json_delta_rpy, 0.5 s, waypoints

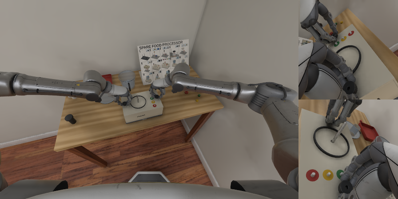R 602 -48 122, 0 0 -100, 35 94 0, 19, tips 16 32 134, 25 67 135, 6 67 134, -11 45 62. L 544 152 121, 1 -1 -100, -29 96 -1, 19, tips 16 -32 134, 25 -67 135, 6 -67 134, -11 -45 61. Base. Head 0 52. Camera 132 1 686, 62 0 -79, 0 -100 0

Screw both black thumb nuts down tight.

{"right": {"position": {"x": -0.1, "y": 0.7, "z": 0.4}, "rotation": {"roll": 0.6, "pitch": -0.5, "yaw": -50.4}, "grip": 0.04, "thumb": {"thumb_x": 0.1, "thumb_y": 9.3, "thumb_z": -3.1}, "index": {"index_x": -0.7, "index_y": -5.2, "index_z": -1.7}, "middle": {"middle_x": 0.0, "middle_y": -2.4, "middle_z": -0.6}, "ring": {"ring_x": 0.0, "ring_y": 2.4, "ring_z": -1.8}}, "left": {"position": {"x": 0.5, "y": 0.6, "z": 1.1}, "rotation": {"roll": 0.0, "pitch": 0.0, "yaw": -49.6}, "grip": 0.03, "thumb": {"thumb_x": 1.1, "thumb_y": -18.5, "thumb_z": -5.2}, "index": {"index_x": -1.4, "index_y": 8.2, "index_z": -2.1}, "middle": {"middle_x": 0.4, "middle_y": 6.9, "middle_z": -2.1}, "ring": {"ring_x": 0.0, "ring_y": -2.0, "ring_z": -1.0}}, "base": {"forward": -0.1, "left": 0.0, "turn_left": 0.0}}
